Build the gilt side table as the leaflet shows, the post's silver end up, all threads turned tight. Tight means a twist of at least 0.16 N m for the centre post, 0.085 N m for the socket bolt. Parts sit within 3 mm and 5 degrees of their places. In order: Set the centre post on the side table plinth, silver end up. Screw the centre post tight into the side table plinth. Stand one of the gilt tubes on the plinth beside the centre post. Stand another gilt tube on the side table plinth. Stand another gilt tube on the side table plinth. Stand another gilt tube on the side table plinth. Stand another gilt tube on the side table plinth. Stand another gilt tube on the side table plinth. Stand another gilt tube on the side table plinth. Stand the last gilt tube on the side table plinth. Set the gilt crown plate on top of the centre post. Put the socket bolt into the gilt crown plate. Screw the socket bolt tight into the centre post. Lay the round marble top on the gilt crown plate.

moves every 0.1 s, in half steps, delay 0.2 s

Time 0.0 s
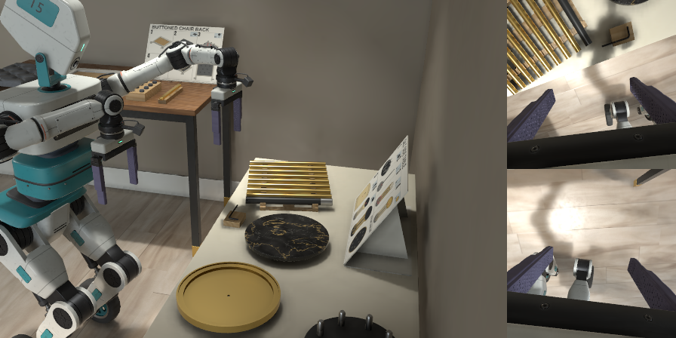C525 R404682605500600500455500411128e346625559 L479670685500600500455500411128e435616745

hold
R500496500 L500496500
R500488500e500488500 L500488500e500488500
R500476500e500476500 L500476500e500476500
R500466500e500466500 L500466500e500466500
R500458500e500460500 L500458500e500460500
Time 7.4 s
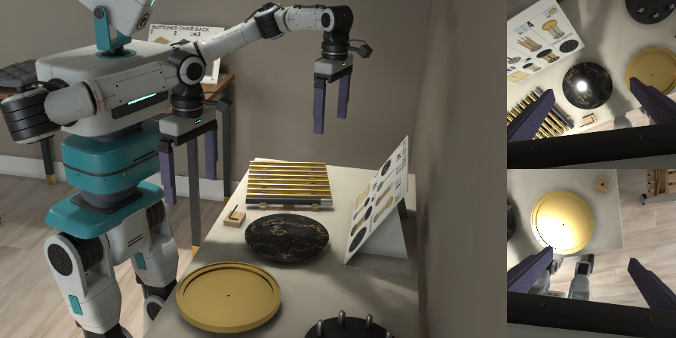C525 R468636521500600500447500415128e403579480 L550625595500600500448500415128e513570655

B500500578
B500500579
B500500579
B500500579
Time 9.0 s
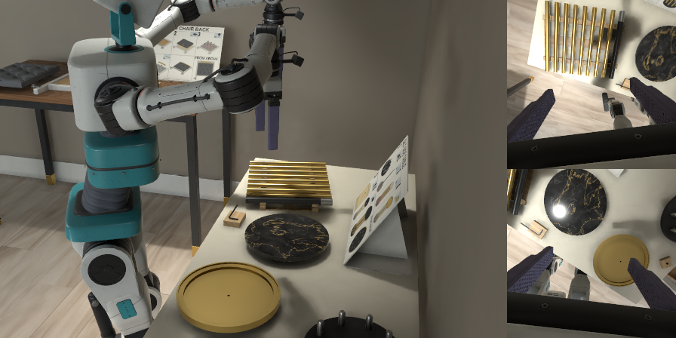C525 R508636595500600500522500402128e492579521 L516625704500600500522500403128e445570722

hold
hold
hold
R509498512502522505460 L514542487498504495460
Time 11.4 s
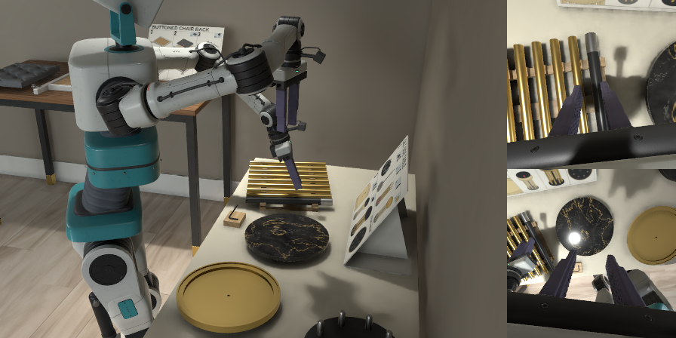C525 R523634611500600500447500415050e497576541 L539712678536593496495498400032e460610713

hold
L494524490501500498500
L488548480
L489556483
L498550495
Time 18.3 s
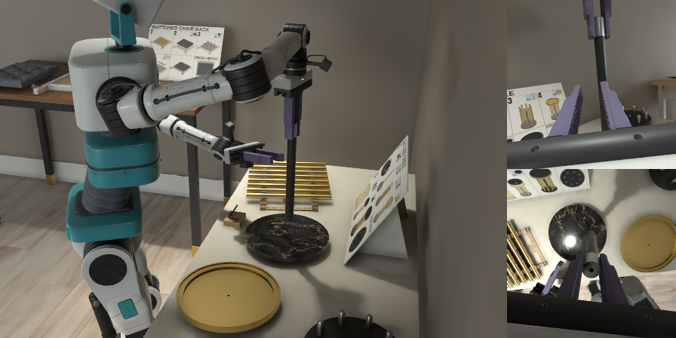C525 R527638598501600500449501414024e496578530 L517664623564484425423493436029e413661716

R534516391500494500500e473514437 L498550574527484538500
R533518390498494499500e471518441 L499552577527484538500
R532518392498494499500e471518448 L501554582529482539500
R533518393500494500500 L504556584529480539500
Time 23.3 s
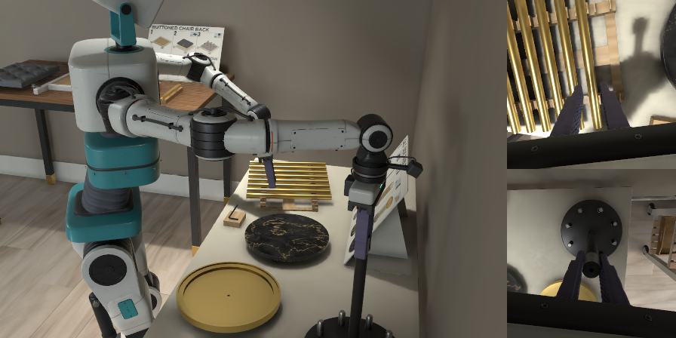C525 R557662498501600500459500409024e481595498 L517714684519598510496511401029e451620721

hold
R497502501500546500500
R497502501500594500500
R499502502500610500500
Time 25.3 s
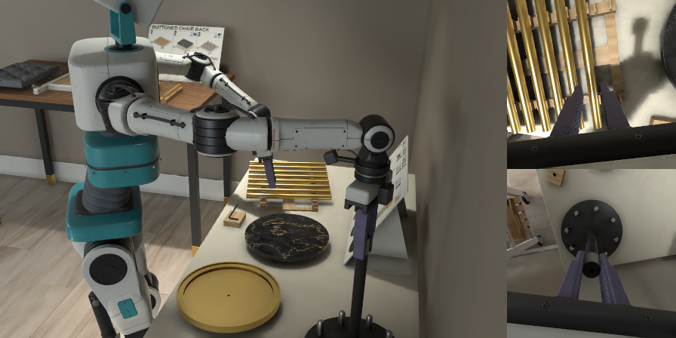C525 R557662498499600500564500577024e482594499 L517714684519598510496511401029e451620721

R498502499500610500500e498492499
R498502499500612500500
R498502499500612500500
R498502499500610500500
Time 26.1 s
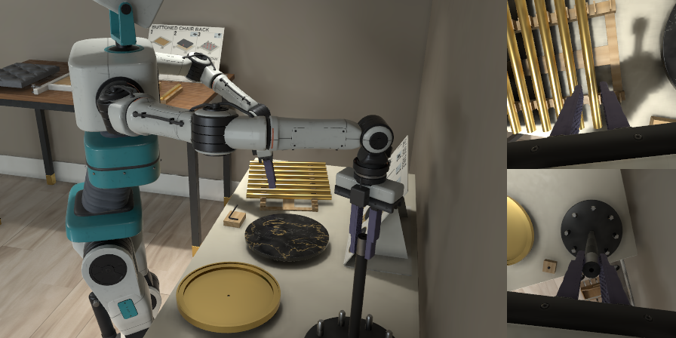C525 R557662498500600501569500427024e481593498 L517714684519598510496511401029e451620721

hold
hold
hold
R498502499500500500512
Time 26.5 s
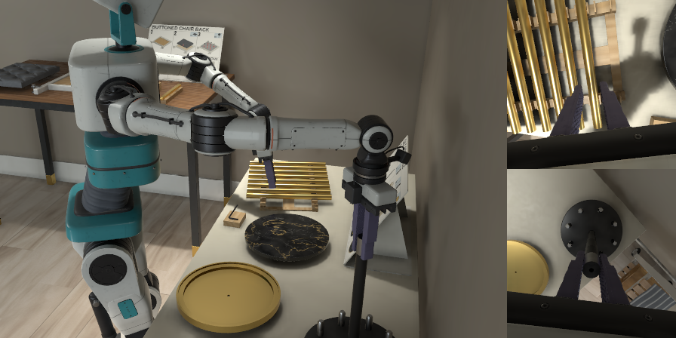C525 R557662498501600501535500406024e481593498 L517714684519598510496511401029e451620721

hold
hold
hold
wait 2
R500498500500474500500
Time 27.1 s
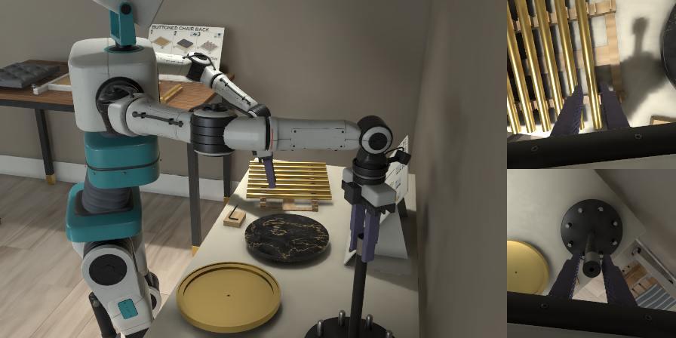C525 R556662498500600501535500406036e481593498 L517714684519598510496511401029e451620721

R500498500500432500500
R500500500500404500500
R502500501500396500500e504496505
R502500501500394500500
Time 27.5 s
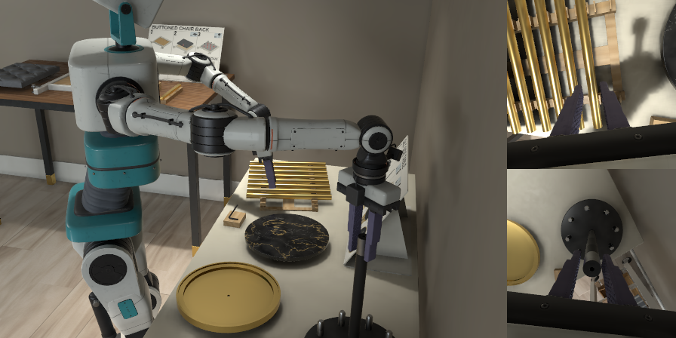C525 R556662498500600501564500424036e481594498 L517714684519598510496511401029e451620721

R502500501500394500500
R500500500500394500500
R501500498500394500500
R500500500500394500500
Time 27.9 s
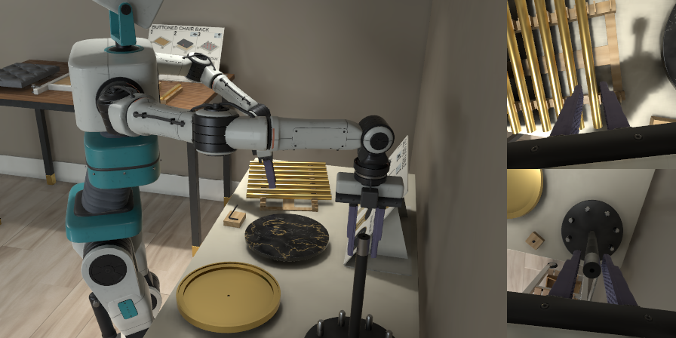C525 R556662498499600501600501494036e482594499 L517714684519598510496511401029e451620722

R500500500500394500500
R500500500500394500500
R500500500500394500500
R500500500500394500500e498494499
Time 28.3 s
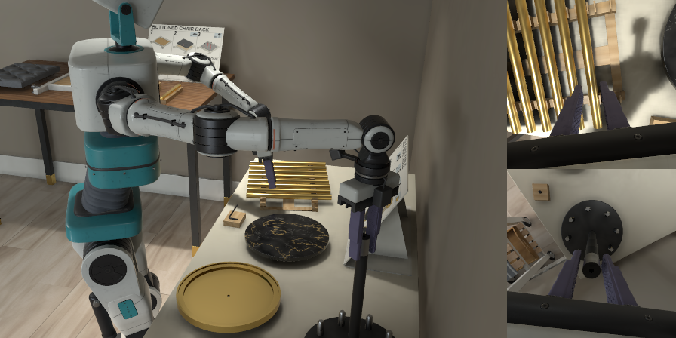C525 R556662498499600500573501568036e482594499 L517714684519598510496511401029e451620722

R500500500500394500500
R500500500501394498500
R500502500500394500500
R500500500500394500500
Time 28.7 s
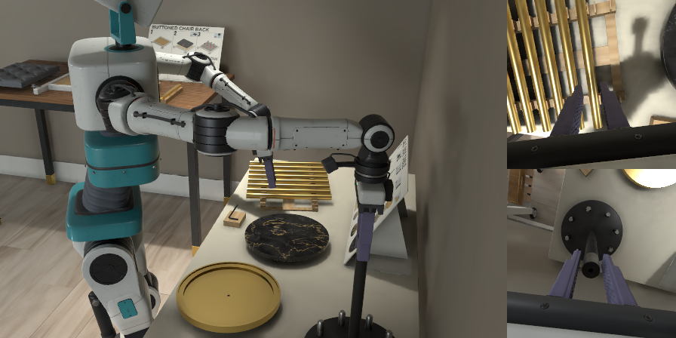C525 R556662498499600499501501600036e482594499 L517714684519598510496511401029e451620721

R502500501500394500500
R500500500500394500500
R500500500500394500500
R500500500500394500500
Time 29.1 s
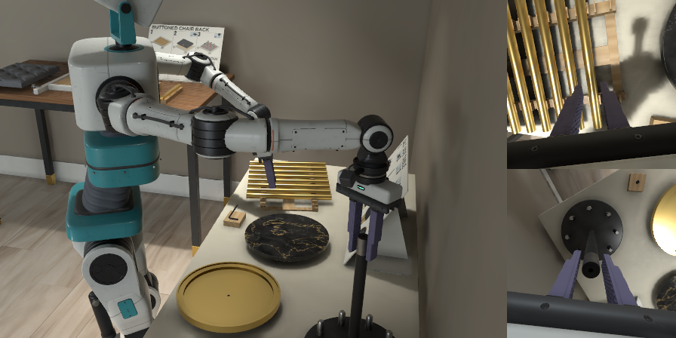C525 R557662498500600499428501570036e481595498 L517714684519598510496511401029e451620721

R500500500500394500500
R498500499500394500500
R498500499500394500500e498492499
R500500500500394500500
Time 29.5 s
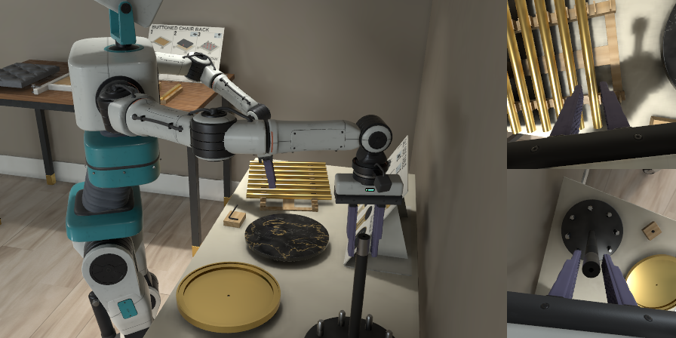C525 R557662498501600500400501496036e481595498 L517714684519598510496511401029e451620721

R502498501500394500500
R500500500499394502500
R500502500500394500500
R500500500500418500464
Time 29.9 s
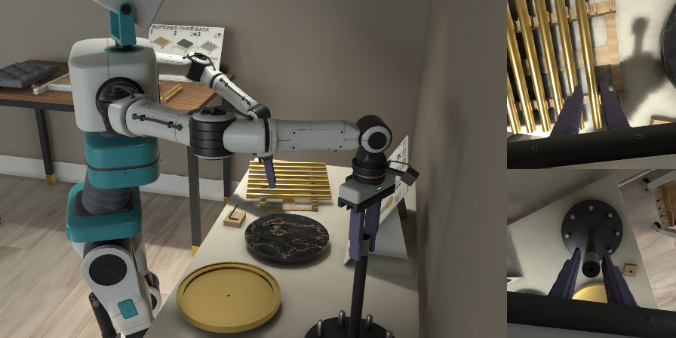C525 R556662498501600500434501425036e481595497 L517714684519598510496511401029e451620722

R500500500500460500500
hold
R500500500
hold
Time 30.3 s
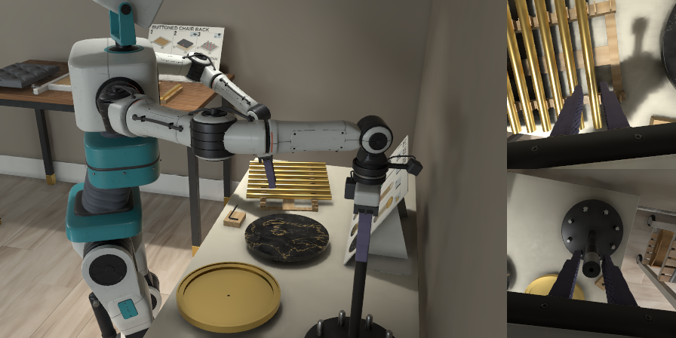C525 R556662498501600501477501403036e481595498 L517714684519598510496511401029e451620721

hold
hold
hold
R500500500500524500500
R500500500500568500500
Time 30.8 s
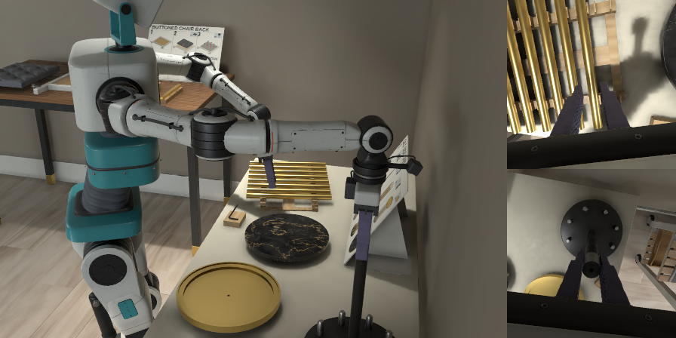C525 R556662498500600500476500403024e481595498 L517714684519598510496511401029e451620721

R500500500501598498500
R500500500501606498500
R500500500501606498500
R500500500501606498500
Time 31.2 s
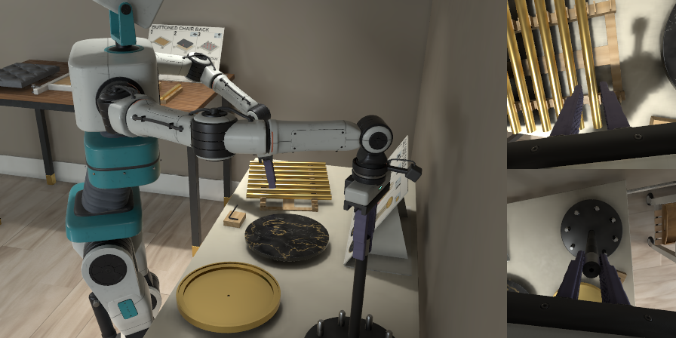C525 R556662498501600500437500422024e481596498 L517714684519598510496511401029e451620721

R500500500501606498500e496490498
R500500500501606498500 Le503494499
R500500500500606500500
R498500499500606500500
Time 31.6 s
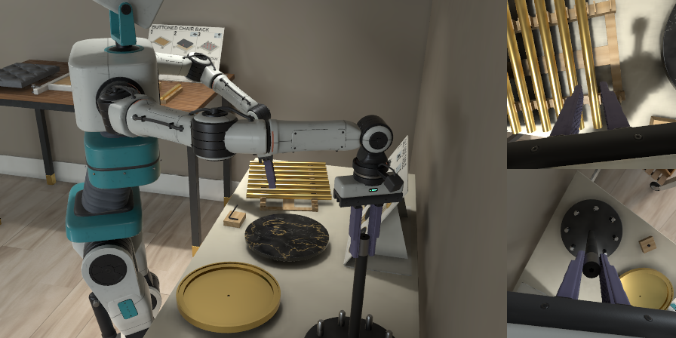C525 R557662498500600500400500492024e481595498 L517714684519598510496511401029e451620721

R498500499498606499500
R498500499498606499500
R498500499498606499500
R498500499498608499500
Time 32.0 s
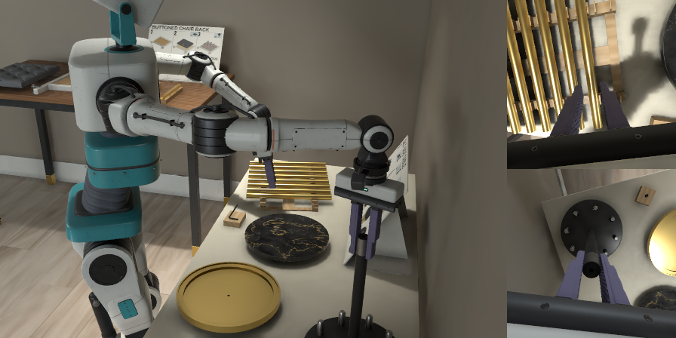C525 R557662498500600500425500567024e481594498 L517714684519598510496511401029e451619721

R498500499498608499500
R498500499498606499500
R498500499500606500500
R497500501500606500500
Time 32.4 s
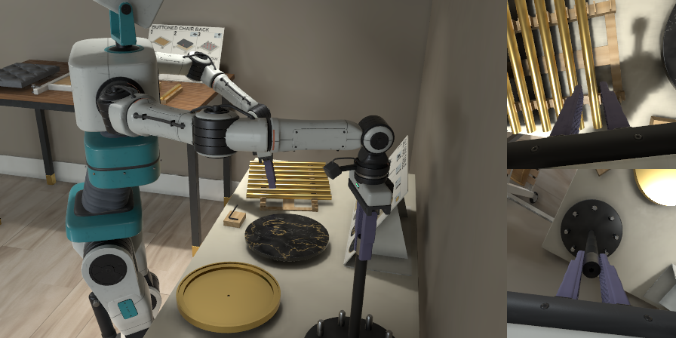C525 R557662498500600500498500600024e482594499 L517714684519598510496511401029e451619721

R497500501499606502500
R497500501499606502500e501494503
R497500501499606502500
R497500501499606502500
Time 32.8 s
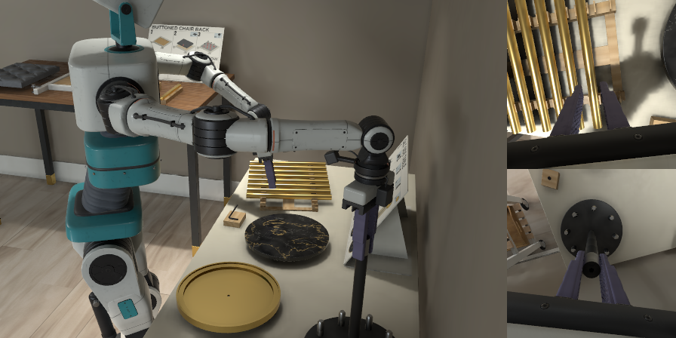C525 R557663498500600500571500571024e482595499 L517714684519598510496511401029e451619721

R497500501500606500500
R499500502500608500500
R499500502500608500500
R499500502502606501500
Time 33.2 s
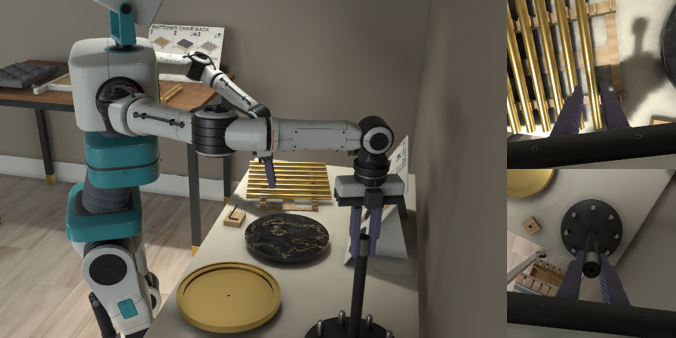C525 R557663498500600500600500498024e481594498 L517714684519598510496511401029e451619721

R499500502502606501500e504492502
R499500502502606501500
R499500502502582501500
R499500502502540501500
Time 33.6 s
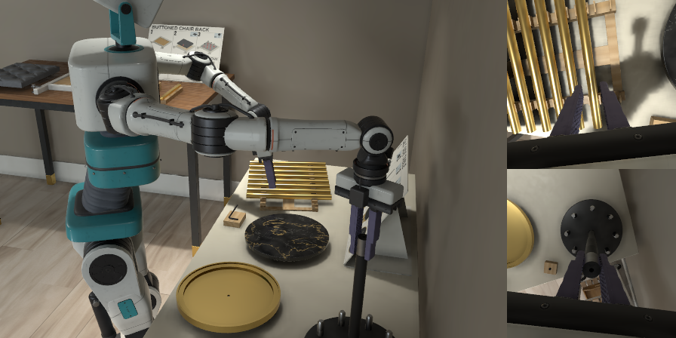C525 R556663498500600500567500425024e481593498 L517714684519598510496511401029e451619721

hold
hold
hold
hold
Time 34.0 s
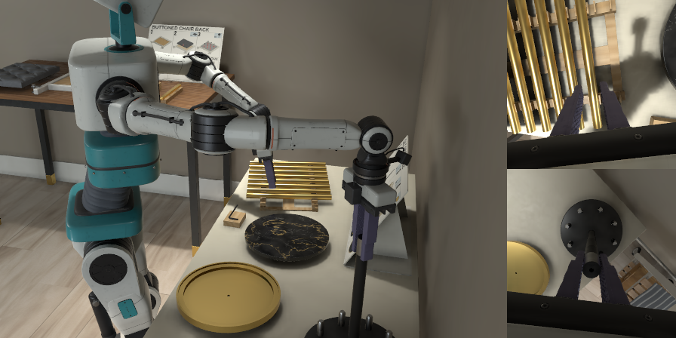C525 R556663498500600500534500406024e481593498 L517714684519598510496511401029e451619721

hold
R499502502
hold
hold
R499502502502500501511
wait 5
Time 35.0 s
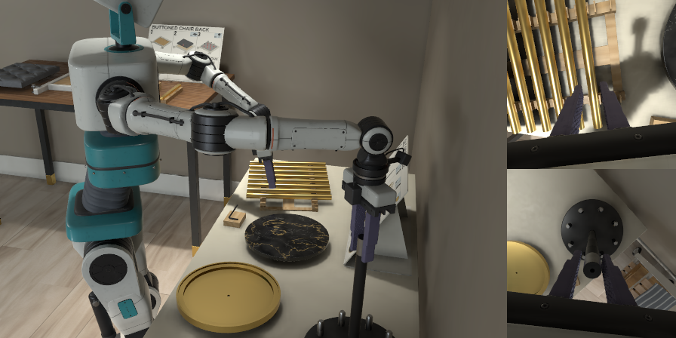C525 R556663498500600501534501406035e481593498 L517714684519598510496511401029e451619721

R500500500500476500500
R500500500500432500500
R500500500500402500500
R500500500500394500500
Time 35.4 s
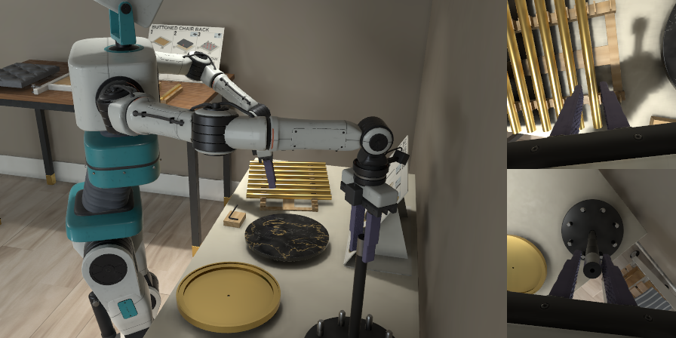C525 R556663498500600501548501412035e481593498 L517714684519598510496511401029e451619721

R500500500500394500500
R501500498500394500500
R499500497498394499500
R500500500501394498500
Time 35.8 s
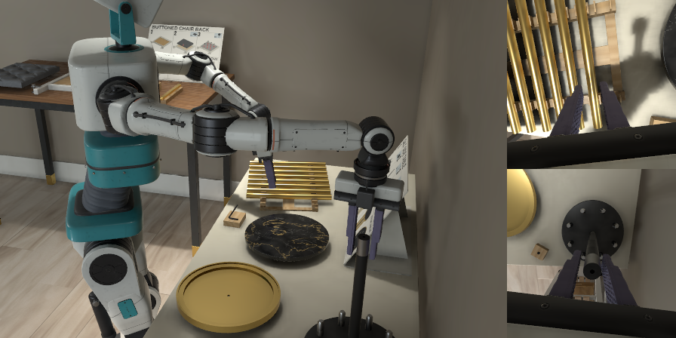C525 R556663498499600501596501473035e482594499 L517714684519598510496511401029e451619721

R500500500500394500500e496496500
R500500500500394500500
R502498501500394500500
R500500500500394500500
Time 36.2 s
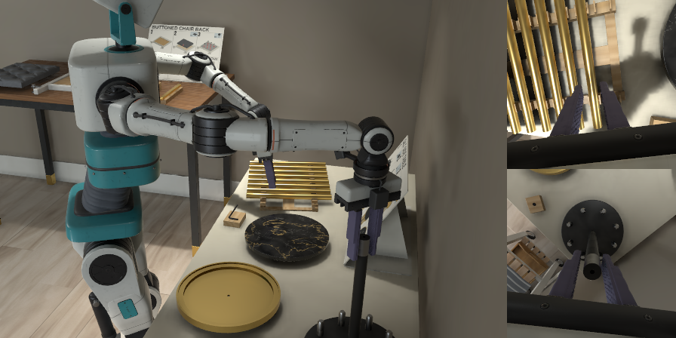C525 R556663498499600500586501552035e482594499 L517714684519598510496511401029e451619721

R500502500500394500500
R499500497500394500500
R500500500500394500500
R500500500500394500500
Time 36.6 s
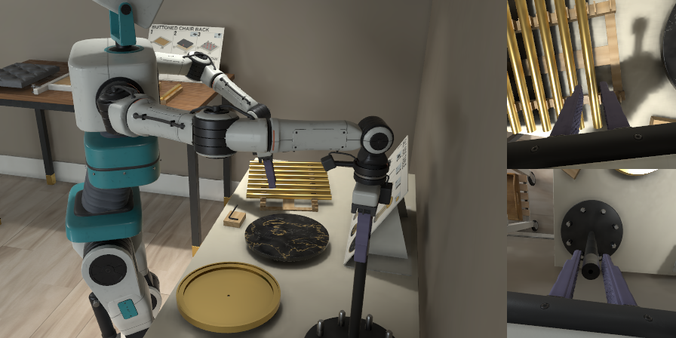C525 R556663498499600499522501598035e482595499 L517714684519598510496511401029e451619721

R500500500500392500500e496494498
R500500500500392500500
R502498501500394500500
R500500500500394500500
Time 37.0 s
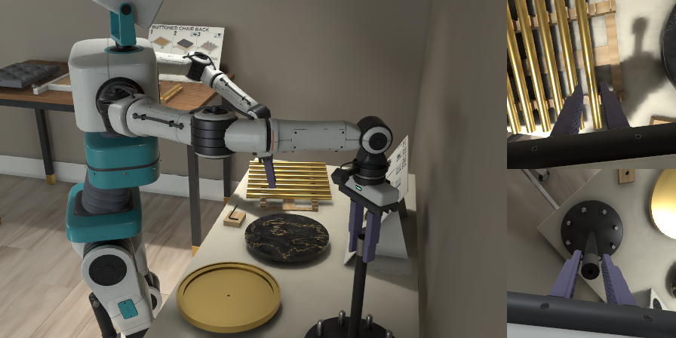C525 R556663498500600499443501582035e481595498 L517714684519598510496511401029e451620721

R500502500500394500500
R500502500500394500500
R500500500500394500500
R500498500500394500500
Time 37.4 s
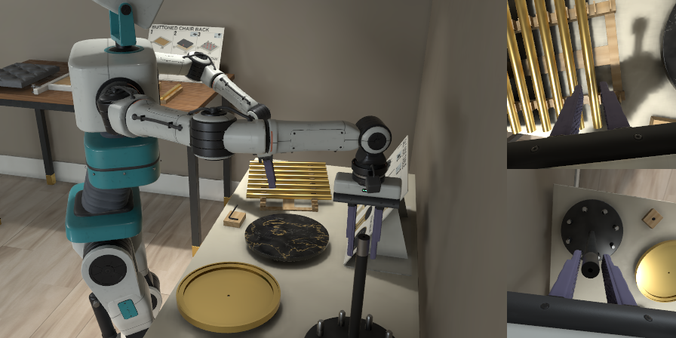C525 R556663498501600499401501516035e481595497 L517714684519598510496511401029e451620721

R500500500499394502500
R500500500499394502500
R500500500500394500500e502496501
R498500499500394500500
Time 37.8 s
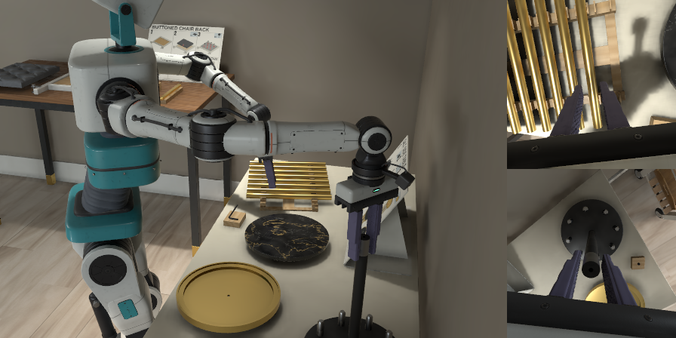C525 R556663498501600500421501439035e481596497 L517714684519598510496511401029e451620721

R500500500500418500465 L500500500
R500500500500462500500
R500500500500490500500
hold
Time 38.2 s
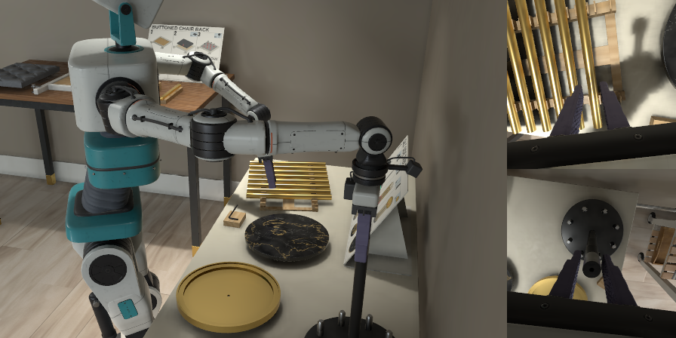C525 R556663498501600501475501403035e481596498 L517714684519598510496511401029e451619721

hold
hold
R500500500500526500500
R500500500500568500500
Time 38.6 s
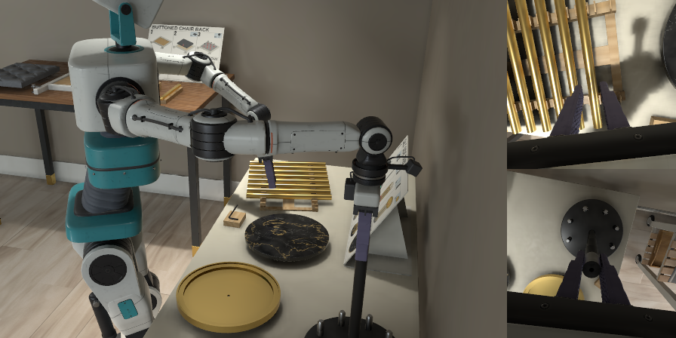C525 R556663498501600500477501403025e481596498 L517714684519598510496511401029e451619721

R500500500500596500500
R500500500500604500500
R500500500501606498500
R500500500501608498500e501494498
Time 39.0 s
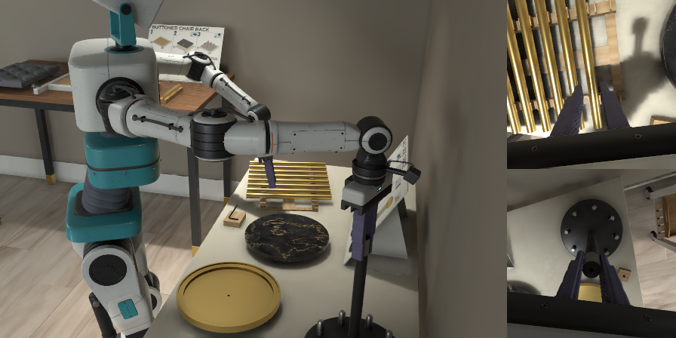C525 R556663498501600500430500428025e481596498 L517714684519598510496511401029e451619721

R500500500500608500500
R498500499500606500500
R498500499500606500500
R498500499500606500500
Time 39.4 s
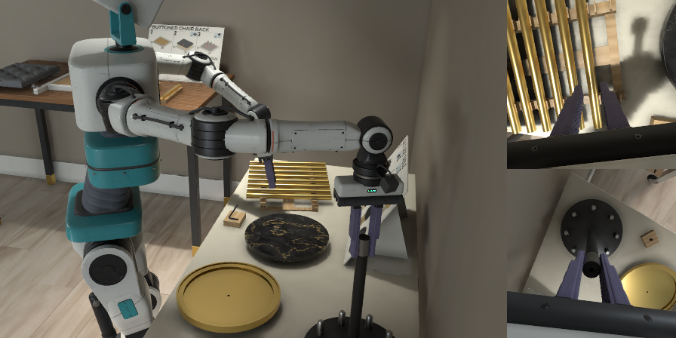C525 R557663498500600500400500502025e481595498 L517714684519598510496511401029e451619721

R498500499500606500500
R498500499500606500500
R496500500498606499500e501492498
R496500500498606499500
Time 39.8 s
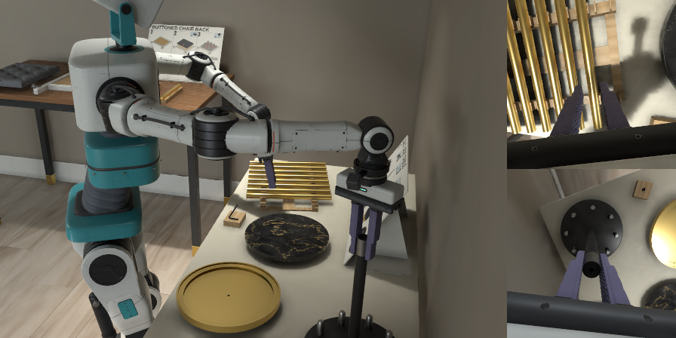C525 R557663498500600500432500574025e482595498 L517714684519598510496511401029e451619721

R496500500500608500500
R496500500500608500500
R496500500500606500500
R495500502500606500500
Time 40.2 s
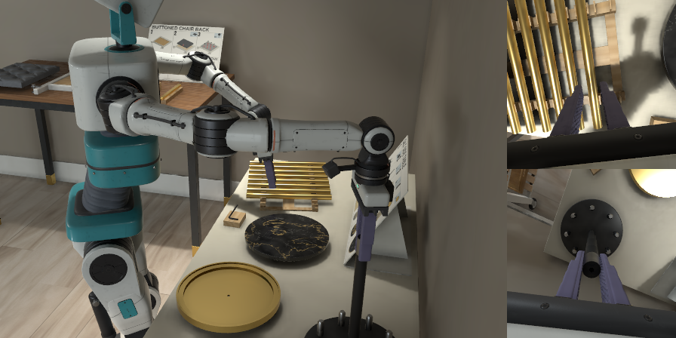C525 R557663498500600500508500600025e482594499 L517714684519598510496511401029e451619721

R496500503500606500500
R496500503499606502500
R496500503499606502500
R496500503500606500500e496490498
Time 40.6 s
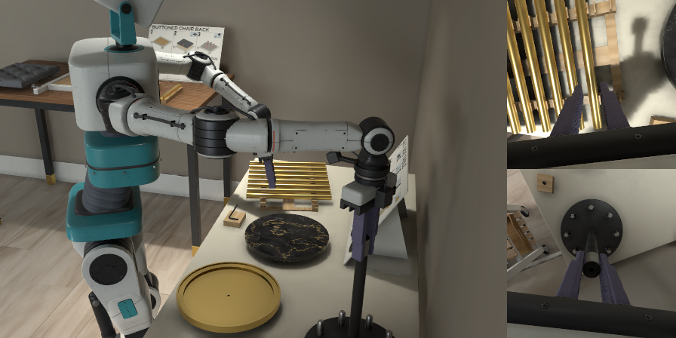C525 R557663498500600500578500563025e482595499 L517714684519598510496511401029e451619721

R496500503500606500500
R498500504499606502500
R498500504500606500500
R498500504502606501500
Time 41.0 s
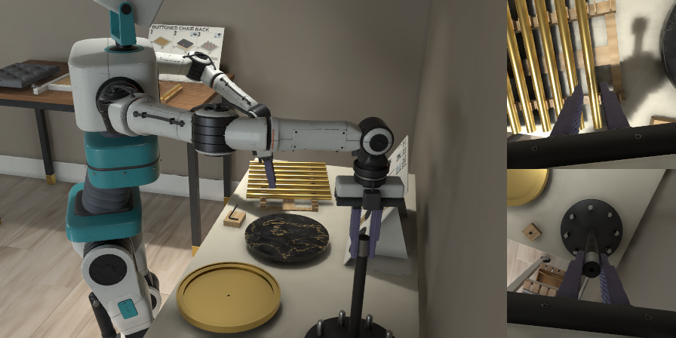C525 R557663498500600500599500487025e481594498 L517714684519598510496511401029e451619721

R500500504502606501500
R500500504502606501500
R501500503502582501500
R499500502502538501500
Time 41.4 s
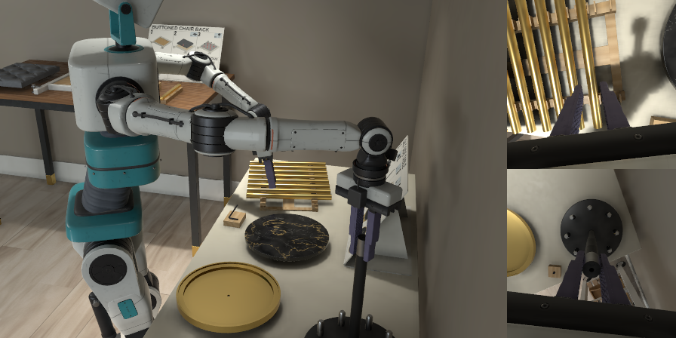C525 R556663498500600500559500419025e481594498 L517714684519598510496511401029e451619721

hold
hold
R501500503502500501511
hold
hold
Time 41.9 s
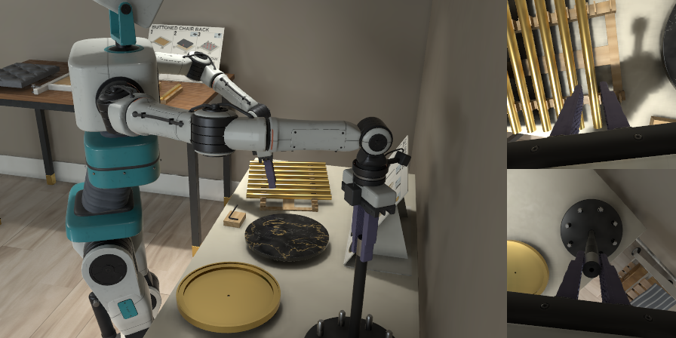C525 R556663498500600500535500406025e481594498 L517714684519598510496511401029e451619721

hold
R498500499500494500500
R498500499500456500500
R500500500500414500500
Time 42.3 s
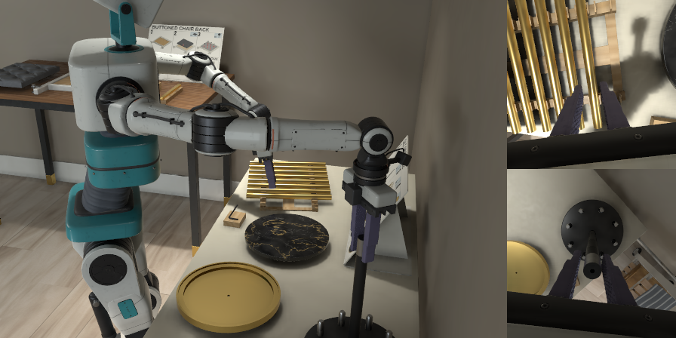C525 R557663498500600501536501407036e481594498 L517714684519598510496511401029e451619721

R500500500500396500500
R500500500500394500500
R498500499500394500500e504496502
R500500500500394500500
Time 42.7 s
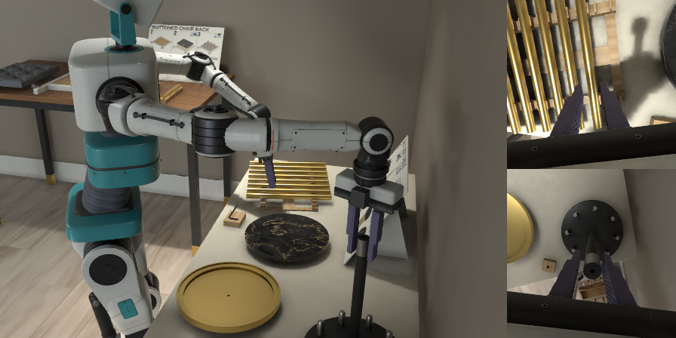C525 R556663498500600501584501446036e481594498 L517714684519598510496511401029e451619721

R500500500500394500500
R501502498500394500500
R501500498500394500500
R500500500500394500500
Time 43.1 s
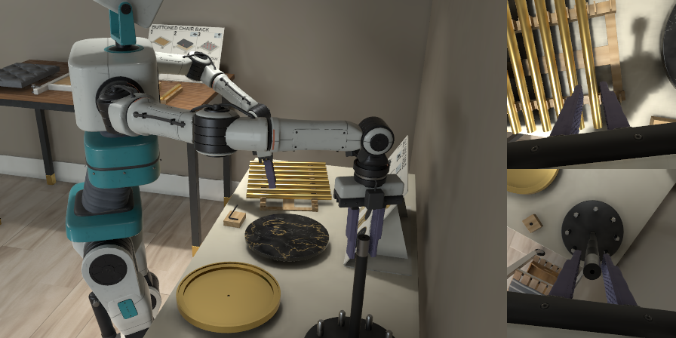C525 R556663498499600500597501523036e482594499 L517714684519598510496511401029e451619721

R500500500500394500500
R498500499500394500500
R500500500501394498500
R500500500501394498500e496494495
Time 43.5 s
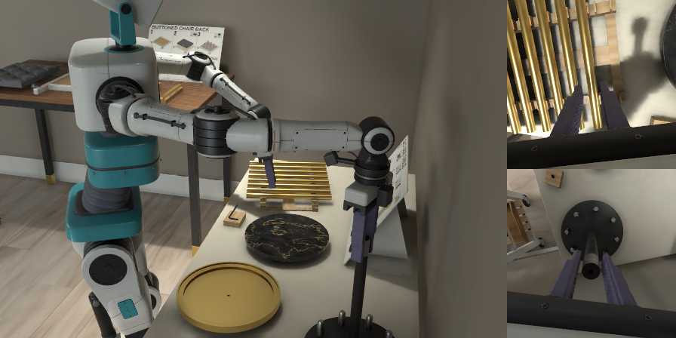C525 R556663498499600500550501587036e482595499 L517714684519598510496511401029e451619721

R500500500500394500500
R502498501500394500500
R500500500500394500500
R500502500500392500500
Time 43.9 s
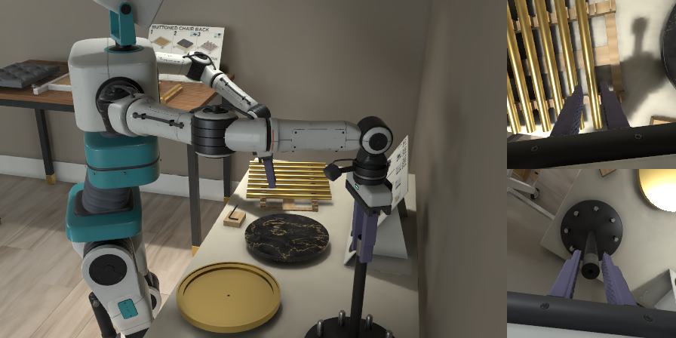C525 R556663498500600499472501596036e481594498 L517714684519598510496511401029e451619721

R500502500500394500500
R500500500500394500500
R501498498500394500500
R501500498500394500500
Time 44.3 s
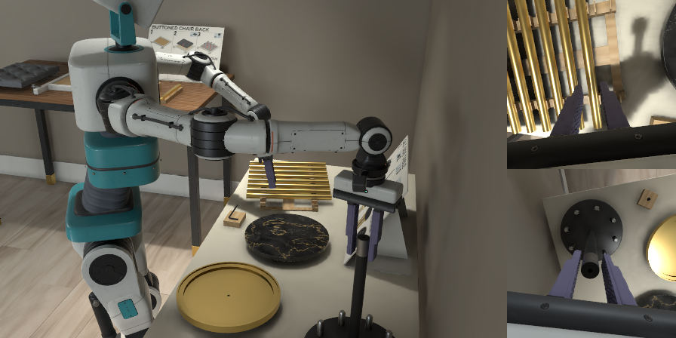C525 R556663498501600499411501545036e481595498 L517714684519598510496511401029e451619721

R500500500500394500500
R500500500500394500500e500498500
R499500502500394500500
R499500502500394500500
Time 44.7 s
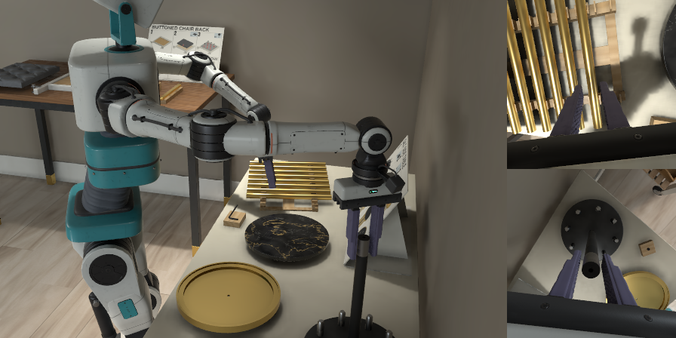C525 R556663498501600500406501466036e481596497 L517714684519598510496511401029e451619721

R500502500500394500500
R500500500500400500464
R500500500498438499500
hold
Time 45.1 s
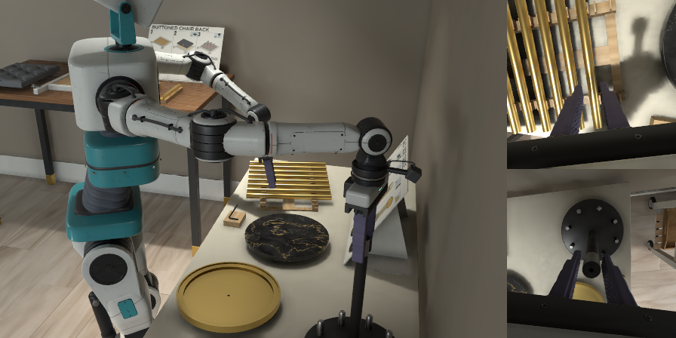C525 R556663498501600501459501409036e481596497 L517714684519598510496511401029e451619721

R500500500500498500500
hold
hold
R500500500500508500500
